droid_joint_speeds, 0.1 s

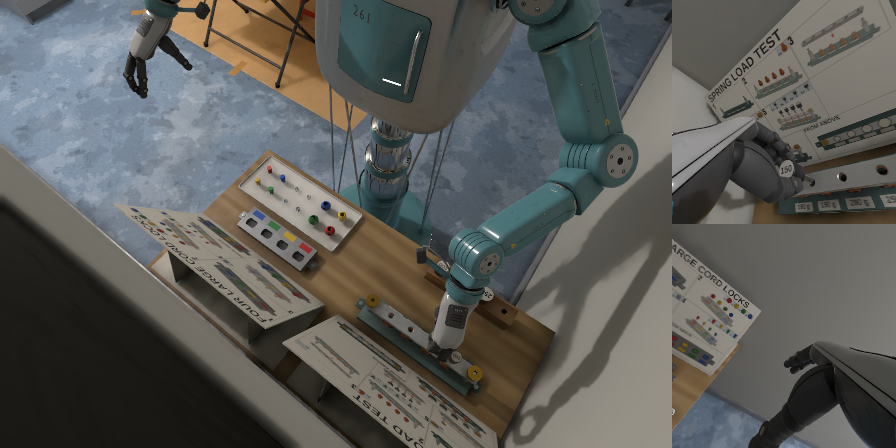R joints 71 87 -80 131 -132 63 -115, 397 -368 341, 0 0 -100, 99 -17 0, 96, tips 15 -12 123, 21 106 124, 4 106 125. L joints 11 48 -26 96 17 -61 57, 456 405 144, -1 0 -100, -90 -43 1, 21, tips 16 -26 125, 24 -61 125, 7 -62 126. Torso joints 470. Base. Camera 716 365 974, -36 -30 -88, -61 79 -1

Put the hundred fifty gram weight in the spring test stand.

[0.00, 0.00, 0.00, 0.00, 0.00, 0.00, 0.00, 0.00, 0.000, 0.000, 0.000, 0.000, 0.000, 0.000, 0.000, 0.000, 0.000, 0.01, -0.01, 0.00, -0.03, 0.00, 0.02, -0.01, 0.94, 0.000, 0.000, 0.000, 0.000, 0.000, 0.000, 0.000, 0.000, 0.000, 0.000, 0.000, 0.000, 0.00]
